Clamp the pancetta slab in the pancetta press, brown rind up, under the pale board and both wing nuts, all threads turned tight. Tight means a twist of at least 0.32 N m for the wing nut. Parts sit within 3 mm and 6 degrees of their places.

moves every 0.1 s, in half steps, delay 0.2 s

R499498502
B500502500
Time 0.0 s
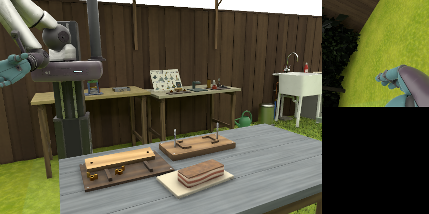C513 R384507422555491417425540447096t515488623i521606624m504606625r487607622l472604602e342426465

B499508502
R501500502 B498516504
B497524506
B497532507
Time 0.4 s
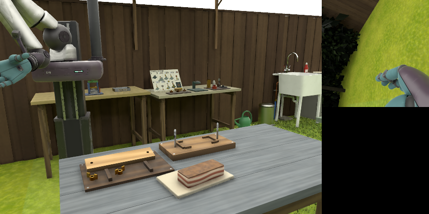C513 R386507422555491417426541447096t515488623i521606624m504606625r487607622l472604602e343425466

B496539508
B495545510
B494550512
B494556513
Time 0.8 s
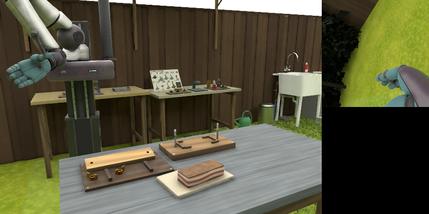C513 R407507428557491418427540445096t515488623i521606624m504606625r487607622l472604602e363426470

B493560514
B493564514
B493567515
B492569516
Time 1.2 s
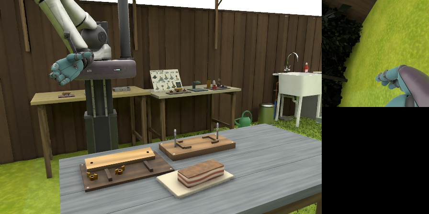C513 R432507436560491421429540442096t515488623i521606624m504606625r487607622l472604602e383426476

B492569516
B492569516
B492569516
B492568515
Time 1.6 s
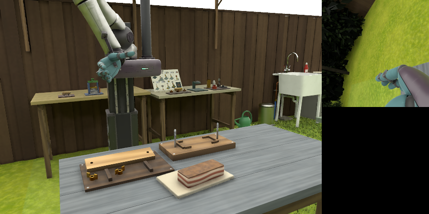C513 R466507449564491423432540439096t515488623i521606624m504606625r487607622l472604602e414426486

B493565515
B493562514
B494557513
B494552512
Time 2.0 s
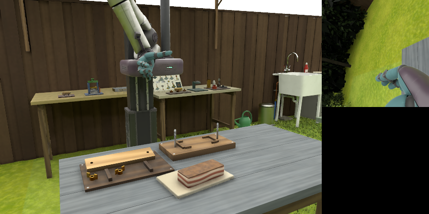C513 R498507463567491427435540436096t515488623i521606624m504606625r487607622l472604602e445426497

B495546511
B495541509
B496534507
B497526506
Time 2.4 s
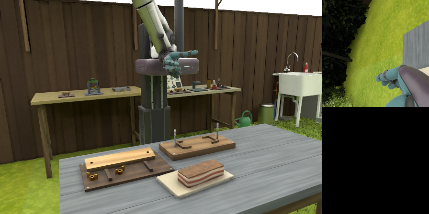C513 R522507474570491429437540433096t515488623i521606624m504606625r487607622l472604602e469426507

B498518505
B499511503
hold
hold
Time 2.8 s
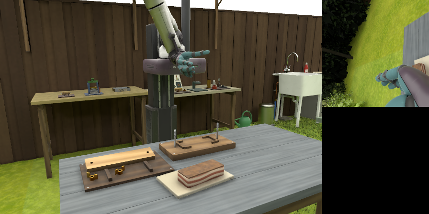C513 R533507480571491430438540432096t515488623i521606624m504606625r487607622l472604602e481426512

hold
hold
Ri501500500r500487501l500497502
Ri502500500m501500500r500460494l502476507
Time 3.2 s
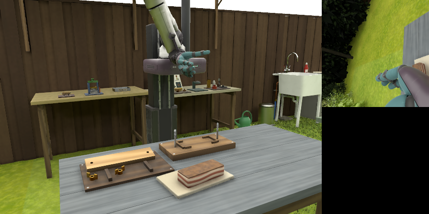C513 R533507480571491430438540432096t515488623i521606624m504606625r487607622l472604602e482426513

Ri502500500m502500500r502439468l506444494
Rm502500500r503450451l507440465
Rr502476457l504463454
Rr501495479l501492467
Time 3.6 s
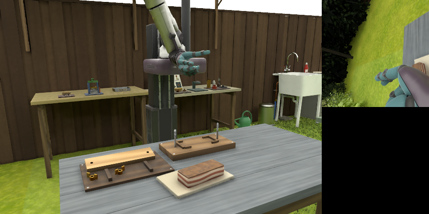C513 R533507480571491430438540432096t515488623i523605624m505606625r488551603l476560605e482426513

Rl500501486
Rr500501495l501501495
R499500502
R500502500500500504500
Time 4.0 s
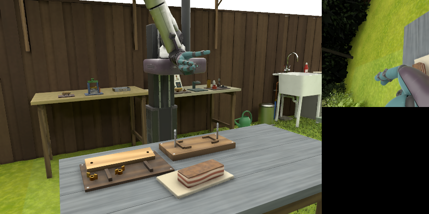C513 R533507480571491430438540432096t515488623i523606624m506606625r490539570l479539561e482426513

R501506494500500509500l500500499
R502510488498500515500r500500499e501506494
R504516484497498521500e498512492
R504520480496498528500e498514487
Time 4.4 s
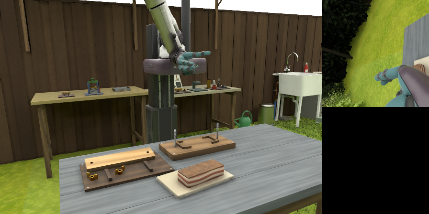C513 R533508478571495430437537432096t515488623i523606624m506606625r490540567l479539560e482426512

R506526473497498535500e502516488
R509532468496498541500e504516484
R509538464497498546500e505520482
R511542460497496551500e506522481
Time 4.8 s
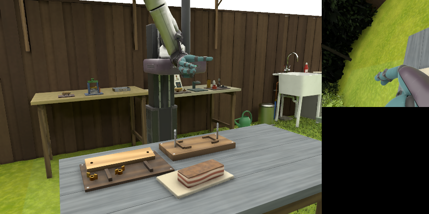C513 R534513474572507431432522431096t515488623i523606624m506606625r490540566l479539559e482429510

R511546456498496558500e507522479
R510550453498496561500e510526478
R511554451498494565500e511528476
R511556451499494568500e513530473
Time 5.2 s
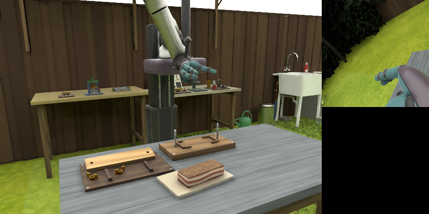C513 R536522466567530433430497429096t515488623i523606624m506606625r490540566l479539559e484433506

R510560449501492572500e515532474
R509562448505492574500e514532476
R509566448507490575500e515534476
R508566449507490575500e516536475
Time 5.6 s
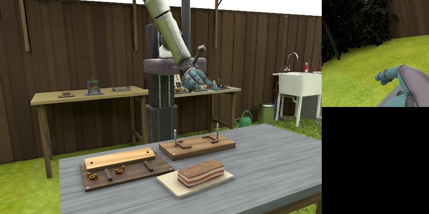C513 R537533457554553435439473426096t515488623i523606624m506606625r490540566l479539559e485437503

R508566452508488576500e519538474
R507564454511486575500e518538476
R506564456514484574500e520538477
R504562459515484572500e519540478
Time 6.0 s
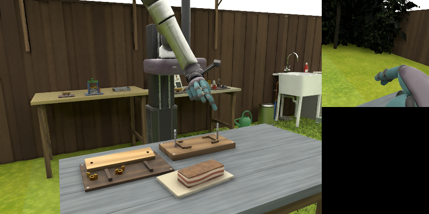C513 R538547447525578442465451420096t515488623i523606624m506606625r490540566l479539559e489445497

R505560462516482571500e521540479
R508556465517480569500e520540481
R506554469516480566500e524540481
R507550472518480563500e523538483
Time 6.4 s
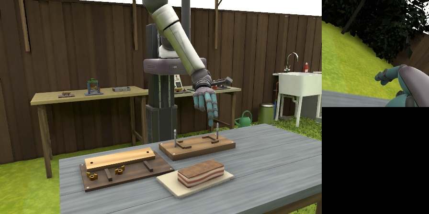C513 R538559440494587451496451413096t515488623i523606624m506606625r490540566l479539559e493452493

R506548473518478558500e522538485
R506544476518478554500e518536487
R507540479518478549500e520534488
R508536482516480545500e522532489
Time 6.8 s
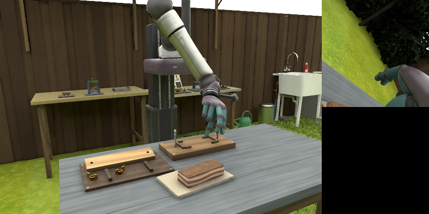C513 R538568435468585458524465409096t515488623i523606624m506606625r490540566l479539559e497459491

R509532484516480541500e517530491
R508528486514480537500e516526493
R504524489514482533500e510524494
R505520491512484527500e515522494
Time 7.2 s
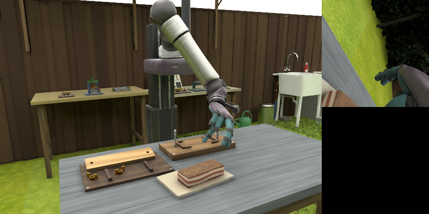C513 R539574432451578462542483411096t515488623i523606624m506606625r490540566l479539559e500465489

R504518493511486522500e509518496
R506514494508488518500e506516497
R503510495506492515500
R502506497504494509500
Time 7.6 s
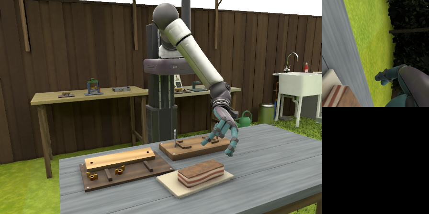C513 R539577430443573462551496414096t515488623i523606624m506606625r490540566l479539559e502468488

hold
hold
hold
hold
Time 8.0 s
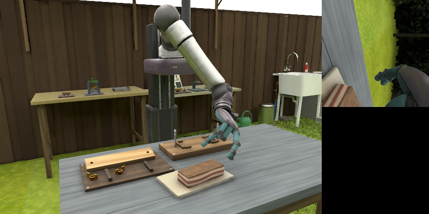C513 R540578429441571462554500416096t515488623i523606624m506606625r490540566l479539559e503469488

hold
hold
R500498504
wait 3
R485512494499500502500t500509501i500487501m500491500
R471526486t500512501i500485501m500488500
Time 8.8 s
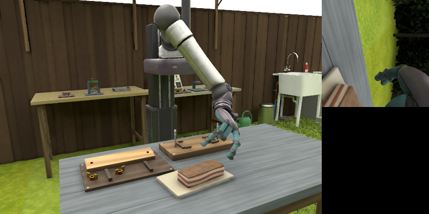C513 R540578430441571462554500416096t515488623i523606624m506606625r490540566l479539559e503468488

R460538482t500513501m500488500e480532498
R456542480500498500500t500505500i501496500m500495500e480536498
R457546478t500505500i501498500m500495500e478542499
R460546478t500505500i500495500m500495500
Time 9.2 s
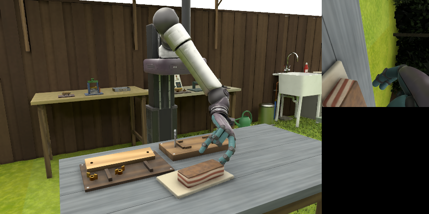C513 R535583427440570462554500416077t515501624i523591625m506594625r490540566l479539559e501471488

R469540483t500505500m500495500
R476528489500500500500t500505500i500495500m500495500
R487514495t500505500i500495500m500495500
Rt500505500i500495500m500495500
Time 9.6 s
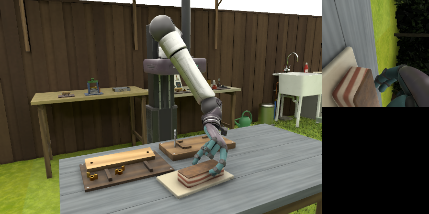C513 R529591423440571462554500416066t515506624i524586625m506588625r490540566l479539559e498478488

Rt500504500i500495500m500495500
Rt500504500i500495500m500495500
Rt500504500i500495500m500495500
Rt500499500i500499500m500495500
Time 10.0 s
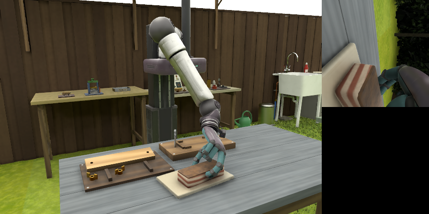C513 R527592423440571462554501416054t515511624i524580625m506581625r490540566l479539559e498479488

Ri500501500m500495500
Rt500504500i500498500m500499500
Rt501515498i499493499m500496498r500500498l500500498
Rt501524496i499489498m500492497r500500497
Rt502524496i499489498m500490497r500500497l501500497
R501496503t501524496i499487498m500488497r500500497
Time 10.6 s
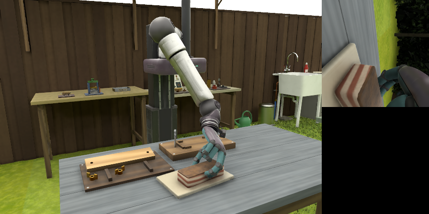C513 R527592423440571462554501416050t515513624i524578625m506578625r490540565l479539558e498479488

R502478505i499487498r500500497l501501498
R500454512500502500500r500500497l501501498
R503424524r500500497l500500498e487436507
R504404541500506500500r500500497l500500498e484418512
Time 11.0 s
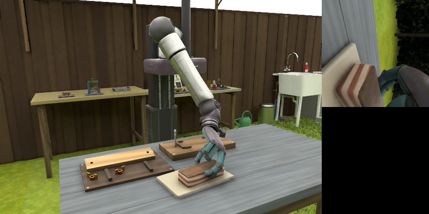C513 R528592423440571462554501416047t516515624i524577625m506577625r490540562l479539556e498479488

R506396558500506500500e487414516
R507398570499508502500r500501498l500501498e489414519
R508414584499508502500
R509434599500508500500
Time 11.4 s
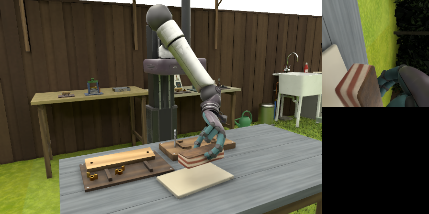C513 R528575431439571464552500414047t516515624i524577625m506577625r490540559l479540553e494462490

R510458611500508500500r500501499l500501499
R509476619500508500500e511482504
R512490623502508501500e515502497
R512494623502506501500r499501499e522512494
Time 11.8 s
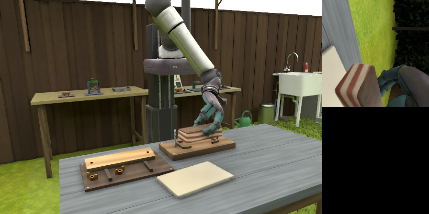C513 R530564445438571466549500413047t516515624i524577625m506577625r490541557l478541552e494454492

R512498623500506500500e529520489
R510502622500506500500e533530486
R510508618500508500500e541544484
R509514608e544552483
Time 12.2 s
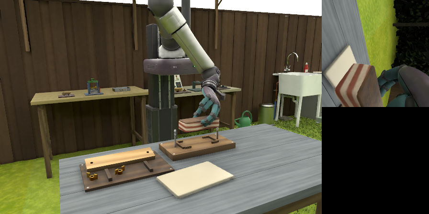C513 R532563470437571468545500410047t516515624i524577625m506576625r490542556l478542551e499456491

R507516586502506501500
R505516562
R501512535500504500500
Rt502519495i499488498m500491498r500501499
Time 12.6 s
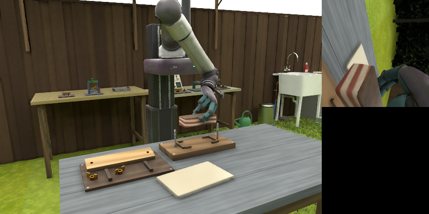C513 R534566487436571471541500409047t515515624i524577625m506576625r490542556l478542551e506465488

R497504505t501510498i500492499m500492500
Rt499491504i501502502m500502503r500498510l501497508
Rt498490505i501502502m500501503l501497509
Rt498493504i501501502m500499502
